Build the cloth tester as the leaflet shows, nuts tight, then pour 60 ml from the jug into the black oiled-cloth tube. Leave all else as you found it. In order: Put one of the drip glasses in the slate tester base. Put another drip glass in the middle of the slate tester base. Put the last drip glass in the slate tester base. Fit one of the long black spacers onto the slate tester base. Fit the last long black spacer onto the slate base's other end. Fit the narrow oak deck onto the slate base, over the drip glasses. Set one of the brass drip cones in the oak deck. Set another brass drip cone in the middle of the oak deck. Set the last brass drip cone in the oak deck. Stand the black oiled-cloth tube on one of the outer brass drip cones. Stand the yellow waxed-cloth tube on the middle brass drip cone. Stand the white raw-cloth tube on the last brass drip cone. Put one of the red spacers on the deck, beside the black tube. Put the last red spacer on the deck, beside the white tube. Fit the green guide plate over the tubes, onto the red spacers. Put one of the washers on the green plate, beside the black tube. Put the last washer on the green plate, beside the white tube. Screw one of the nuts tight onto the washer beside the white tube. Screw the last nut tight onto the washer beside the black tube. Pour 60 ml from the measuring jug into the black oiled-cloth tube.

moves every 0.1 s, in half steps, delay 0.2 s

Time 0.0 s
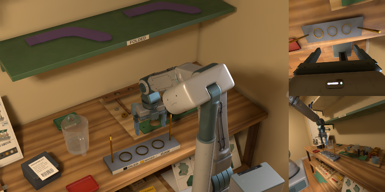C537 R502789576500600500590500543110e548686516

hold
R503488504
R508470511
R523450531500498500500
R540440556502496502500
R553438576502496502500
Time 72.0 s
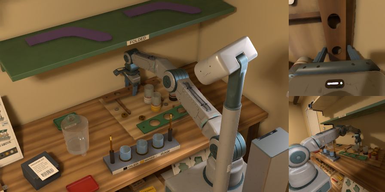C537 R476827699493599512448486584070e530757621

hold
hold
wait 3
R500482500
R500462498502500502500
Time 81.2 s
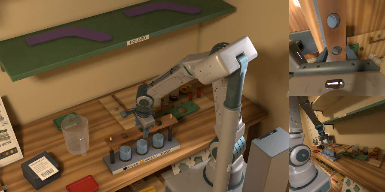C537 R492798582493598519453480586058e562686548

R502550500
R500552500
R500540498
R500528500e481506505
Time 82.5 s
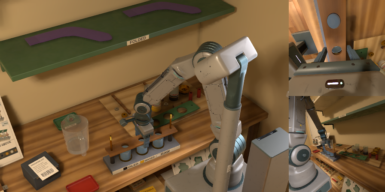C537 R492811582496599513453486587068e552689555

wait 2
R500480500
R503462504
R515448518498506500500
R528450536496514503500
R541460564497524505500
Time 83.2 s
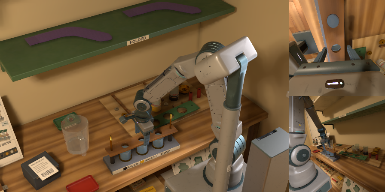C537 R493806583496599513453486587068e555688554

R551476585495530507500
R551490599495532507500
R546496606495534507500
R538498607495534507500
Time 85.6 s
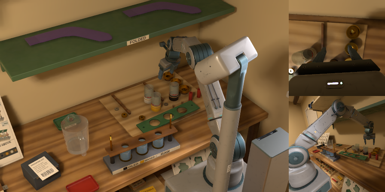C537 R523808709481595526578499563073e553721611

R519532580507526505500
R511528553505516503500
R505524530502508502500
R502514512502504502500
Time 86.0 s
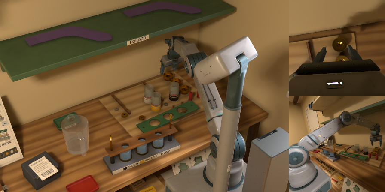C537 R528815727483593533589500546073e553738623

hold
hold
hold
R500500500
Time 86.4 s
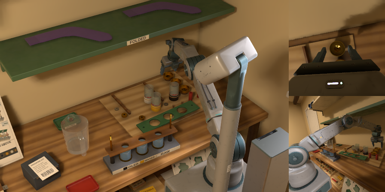C537 R528817729483593534590500544073e553744625

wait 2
R502518500
R502534500
R502542500
R500532500
R500516500
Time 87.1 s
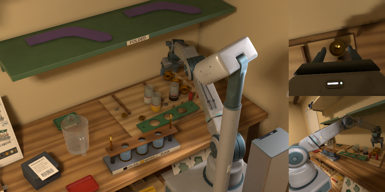C537 R528821729483593534590500544073e553745626

R500506500
hold
R500500500500500498480
hold
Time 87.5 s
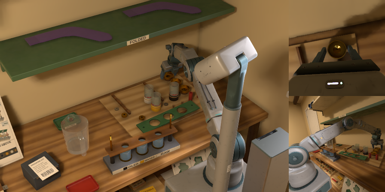C537 R528825729483593534590500544073e553746626

R500500500
hold
hold
hold
R500480500500500500490
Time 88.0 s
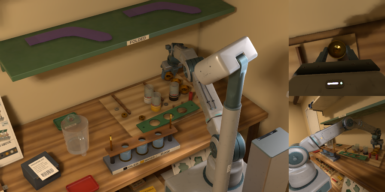C537 R528825729484593534590499544059e552747626

R499460496500498500500
R490438477500494500500
R482432452500486500500
R469434426500480500500
R462444409500474500500
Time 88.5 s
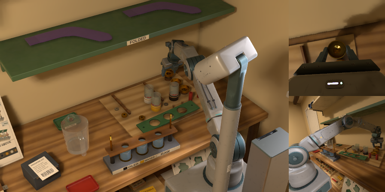C537 R528819728483593533589499545059e553742625

R459452399498472500500
R460454397498472500500e503416435
R460458397498472500500e503424435
R458462393498470500500e507432434
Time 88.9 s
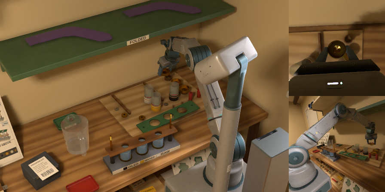C537 R521807711478593531580499559059e553723613

R458470393500470500500
R458474392500470500500
R458482392498470500500
R457486390498468500500
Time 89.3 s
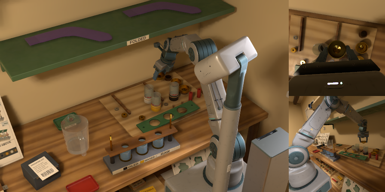C537 R512799687472593525565499576059e555706596

R457492390498468500500
R457494390500470500500
R457498390500470500500
R459498389498470500500
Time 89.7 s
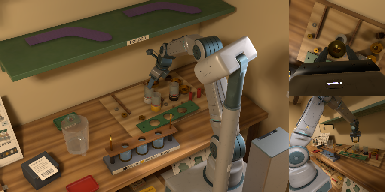C537 R503797665467593518547500588059e557698585

R459498389498468500500
R457498388498468500500
R457500388500468500500
R459500389500470500500
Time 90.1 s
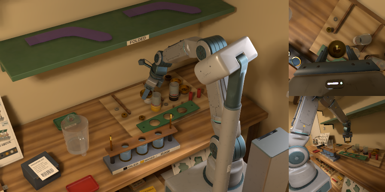C537 R495796643464593510527500596059e559693576

R459500389500470500500
R459500389498470500500
R459500389498468500500
R459500389500468500500
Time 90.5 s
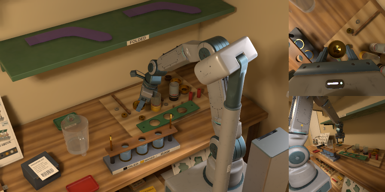C537 R488797623463593504509500600059e559691570

R459500389500470500500
R459502387500470500500
R459502389498470500500
R461504391498468500500
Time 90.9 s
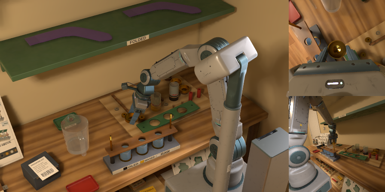C537 R479797601463593496487500599059e558689564

R465506400500472500500
R469508414500476500500
R477508437498484500500
R486508462498490500500
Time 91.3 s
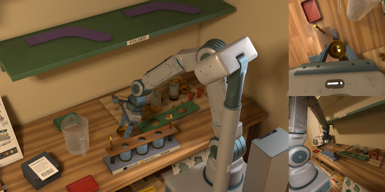C537 R472798579465593488467500594059e556689560

R493506483500494500500
R499502494
hold
hold
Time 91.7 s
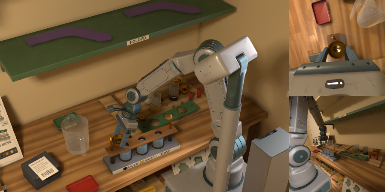C537 R468800570466593484459500591059e554690560

hold
hold
hold
R513504506
R526508510
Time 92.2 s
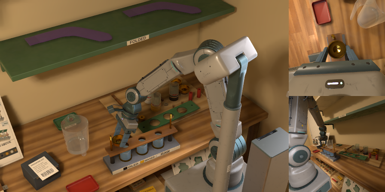C537 R468800570466593485459500591059e554690560

R530510511
R526512510500500502500
R515516508
R507516503
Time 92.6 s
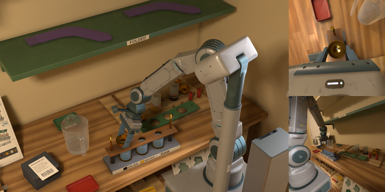C537 R473801571466593484459500591059e555689560

R502518500
R500518500
R500516500
R500512500
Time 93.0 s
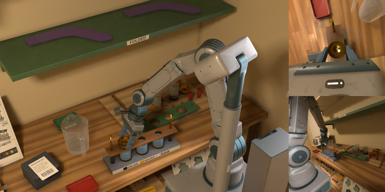C537 R474805572466593485458500591059e555689561

hold
R500502500
hold
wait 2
R500500500500500500510
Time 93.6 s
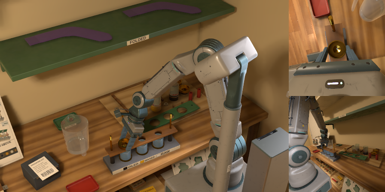C537 R474807572466593485458500591059e554690563

hold
hold
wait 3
R500480500
R503460504500502500500
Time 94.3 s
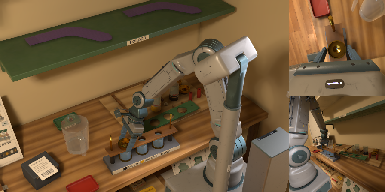C537 R474807572466593485458500591069e554690563

R514448522500504498500
R530452544501506496500
R546466571501510496500
R559480587503514493500
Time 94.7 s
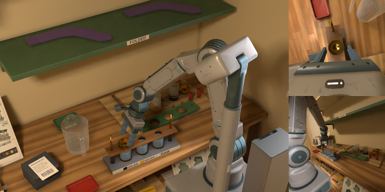C537 R476799575466593485460500592069e557689559

R567494596503516493500
R567500598503514491500
R569504598503514491500
R569506600503514491503
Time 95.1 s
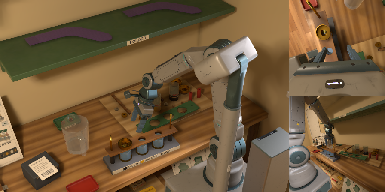C537 R487796592469594490469500595069e562687557

R567508600503516491500
R567506600503516491500
R567506598503516491500
R567508598501514492500
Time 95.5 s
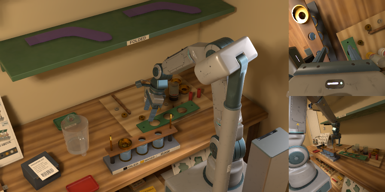C537 R501797612473596494479500598072e564688562

R565508601501514492500
R564508601501516492500
R563506599503516491500
R563506599503516491500
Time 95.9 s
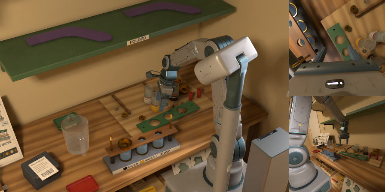C537 R514798632478598497489501599072e565691571

R562508601501514492500
R562508603501514492500
R560508604501514492500
R558508602501516492500
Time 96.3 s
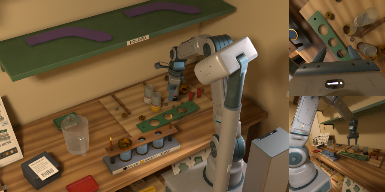C537 R528800655484599500500501600072e565697585

R554508605501516492500
R552510605501516492500e493550566
R550510607501514492500e491558570
R544512608499514492500e492566574
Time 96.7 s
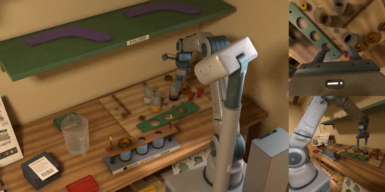C537 R540801676490599501511500599072e565705598

R537518609499516492500e495578580
R526526609499516494500e491594581
R506534607501514494500e485610580
R484540596501512494500
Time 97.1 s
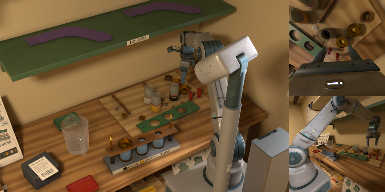C537 R547805697495600500522501598072e563721614

R461548569501510494500
R448550541499510494500
R459542519
R475532508
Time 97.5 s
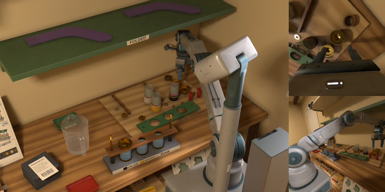C537 R543813712499600500528501596072e560739625

R494516503
hold
hold
R500500500
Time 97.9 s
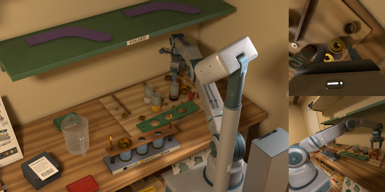C537 R538818713500600499530501595072e556749628

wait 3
R500516498
R500532498502502500500
R500538500
R500528500
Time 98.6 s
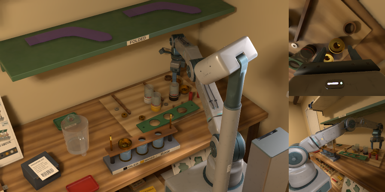C537 R538819713500600500530500595072e556748628

R502516500
hold
R500500500
R500500500500500500480
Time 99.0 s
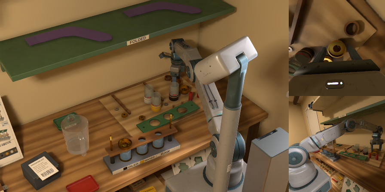C537 R538825713500600500531500595072e556749628

hold
R500500500
hold
hold
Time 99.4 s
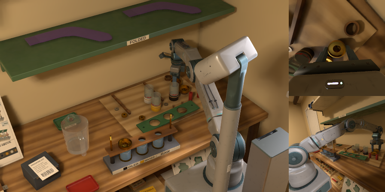C537 R538825713500600500531500595059e556749628

R500500500500500500490
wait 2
R500480500
R503458495
R519438481500496500500
R538434461500492500500
R557440438500488500500
